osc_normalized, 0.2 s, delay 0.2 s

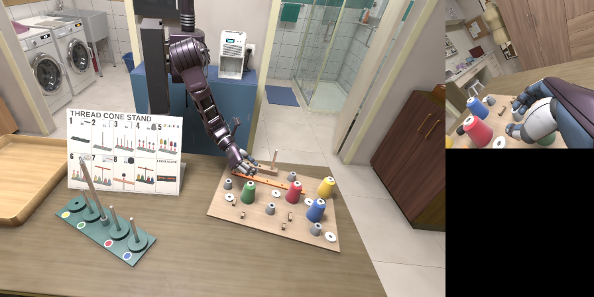R 221 -588 982, 83 -27 -49, -34 -94 -5, 22, tips 12 22 105, 19 57 105, 5 57 105, -8 34 55, -18 33 50. Base. Camera -52 -1137 1516, 21 76 -61, 98 -21 7

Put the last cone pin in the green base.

[0.107, 0.097, -0.017, -0.015, -0.038, 0.225, 0.45, 0.000, 0.000, 0.000, 0.000, 0.000, 0.000, 0.000, 0.000, 0.000, 0.000, 0.000, 0.000, 0.000, 0.000, 0.000, 0.000, 0.000, 0.000]
